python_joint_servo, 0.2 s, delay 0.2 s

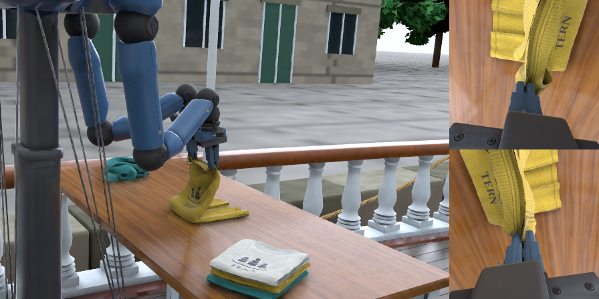R joints -26 6 117 -5 -114 -66, 443 -58 196, 16 0 -99, 99 0 16, 7. L joints -20 5 118 -4 -114 -72, 449 93 196, 16 0 -99, -99 1 -16, 2. Torso joints 771. Base. Camera -525 -1586 612, 54 82 -20, 84 -54 6
right.servo_j([-0.454, 0.104, 2.034, -0.081, -1.993, -1.154])
right.gripper.move(0.007)
left.servo_j([-0.355, 0.082, 2.059, -0.062, -1.990, -1.257])
left.gripper.move(0.002)
torso.move(0.771)
base.move(0.000, 0.000, 0.000)

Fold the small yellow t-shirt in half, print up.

right.servo_j([-0.453, 0.104, 2.034, -0.082, -1.992, -1.154])
left.servo_j([-0.355, 0.081, 2.060, -0.063, -1.988, -1.256])
left.gripper.move(0.001)
